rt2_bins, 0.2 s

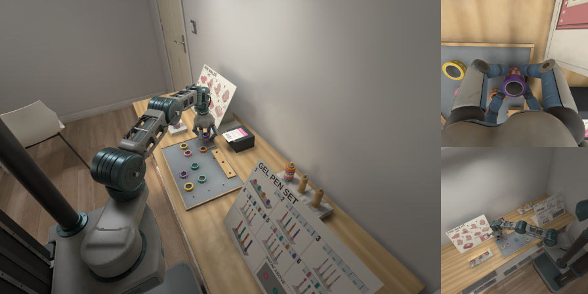R 541 508 34, 0 1 -100, 71 -71 0, 36, tips 0 -28 157, 28 0 156, 0 27 156, -27 0 156. Base. Camera 217 -404 757, 31 71 -64, 89 -44 -5

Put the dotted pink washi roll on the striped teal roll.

0 125 123 148 128 128 128 221 128 128 128 128 128 128 128 128 128 128 128 128 128 128 128
